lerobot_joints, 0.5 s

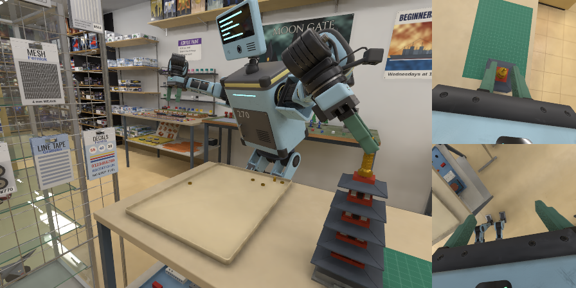R joints 132 60 -76 119 -79 104 -119, 438 -278 314, 17 0 -98, 0 -100 0, 110. L joints 142 54 -121 47 68 -97 -86, 518 718 293, -21 60 -77, 95 32 -1, 27. Torso joints 403. Base. Camera 976 865 386, -58 -78 -25, -81 59 3
{"right_j1.pos": 131.7, "right_j2.pos": 59.6, "right_j3.pos": -76.4, "right_j4.pos": 119.1, "right_j5.pos": -79.0, "right_j6.pos": 103.9, "right_j7.pos": -118.6, "right_grip.pos": 100, "left_j1.pos": 142.3, "left_j2.pos": 54.2, "left_j3.pos": -121.5, "left_j4.pos": 46.9, "left_j5.pos": 68.4, "left_j6.pos": -97.1, "left_j7.pos": -85.7, "left_grip.pos": 24, "t1.pos": 402.8, "forward.pos": 0.0, "left.pos": 0.0, "turn_left.pos": 0.0}

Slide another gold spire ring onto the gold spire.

{"right_j1.pos": 131.7, "right_j2.pos": 59.6, "right_j3.pos": -76.4, "right_j4.pos": 119.1, "right_j5.pos": -79.0, "right_j6.pos": 104.0, "right_j7.pos": -118.5, "right_grip.pos": 100, "left_j1.pos": 148.0, "left_j2.pos": 52.3, "left_j3.pos": -118.2, "left_j4.pos": 57.5, "left_j5.pos": 68.1, "left_j6.pos": -109.0, "left_j7.pos": -79.1, "left_grip.pos": 24, "t1.pos": 402.9, "forward.pos": 0.0, "left.pos": 0.0, "turn_left.pos": 0.0}
